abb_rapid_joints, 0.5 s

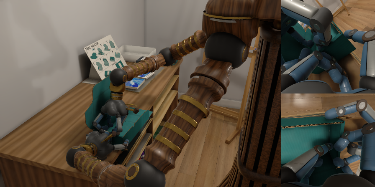R joints 27 56 -94 105 59 -78 36, 561 103 52, 2 29 -96, 74 64 21, 5, tips 0 9 174, 34 -1 134, 0 34 134, -34 0 132. L joints 72 54 -113 90 131 -58 -11, 554 116 43, -6 -95 -30, -100 6 0, 156, tips 0 71 179, -28 0 107, 0 -104 177, 15 0 138. Torso joints 345. Base. Camera 41 1087 803, 32 -84 -43, -94 -35 0
T_ROB_R: MoveAbsJ [27.5,56.4,-94.3,105.2,58.7,-78.1,35.6], vmax, fine, tool0;
T_ROB_R: g_MoveTo 5.4;
T_ROB_R: Set_thumb [0.0,8.7,173.7];
T_ROB_R: Set_index [34.2,-1.4,133.6];
T_ROB_R: Set_middle [-0.3,33.8,133.5];
T_ROB_R: Set_ring [-34.2,0.0,132.4];
T_ROB_L: MoveAbsJ [72.0,53.6,-113.0,90.5,131.2,-57.7,-10.7], vmax, fine, tool0;
T_ROB_L: g_MoveTo 155.6;
T_ROB_L: Set_thumb [0.0,71.3,179.2];
T_ROB_L: Set_index [-27.6,-0.3,107.0];
T_ROB_L: Set_middle [-0.4,-103.9,177.2];
T_ROB_L: Set_ring [15.1,-0.5,137.9];
Set_torso [345.5];
Set_base [0.0,0.0,0.0];

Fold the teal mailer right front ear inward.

T_ROB_R: MoveAbsJ [28.8,65.5,-91.7,113.1,67.3,-93.2,40.0], vmax, fine, tool0;
T_ROB_R: g_MoveTo 13.5;
T_ROB_R: Set_thumb [0.0,0.0,178.4];
T_ROB_R: Set_index [34.2,-0.4,132.7];
T_ROB_R: Set_middle [-0.3,33.8,132.5];
T_ROB_R: Set_ring [-34.4,0.0,132.8];
T_ROB_L: MoveAbsJ [72.1,53.7,-113.1,90.6,130.9,-57.5,-10.7], vmax, fine, tool0;
T_ROB_L: g_MoveTo 140.2;
T_ROB_L: Set_thumb [0.0,61.7,176.7];
T_ROB_L: Set_index [-25.7,0.0,114.2];
T_ROB_L: Set_middle [-3.3,-90.1,180.6];
T_ROB_L: Set_ring [22.6,0.3,124.9];
Set_torso [346.6];
Set_base [-0.1,-0.1,0.0];
